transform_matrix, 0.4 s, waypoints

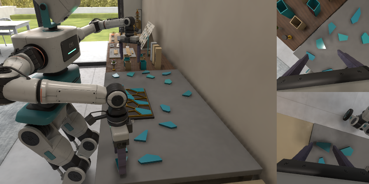R 461 -450 40, 0 0 -100, -33 94 0, 88. L 390 420 141, 0 0 -100, 93 -37 0, 128. Base. Camera 573 -956 568, -8 89 -45, 100 9 0
right matrix: -0.944 -0.329 0.000 0.461 -0.329 0.944 0.001 -0.450 0.000 0.001 -1.000 0.040; gripper: 0.088
left matrix: 0.373 0.928 -0.001 0.390 0.928 -0.373 -0.005 0.420 -0.005 0.001 -1.000 0.141; gripper: 0.128
base: 0.000 0.000 0.000

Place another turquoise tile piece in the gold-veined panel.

right matrix: -0.944 -0.330 0.000 0.460 -0.330 0.944 0.000 -0.449 0.000 0.000 -1.000 0.020
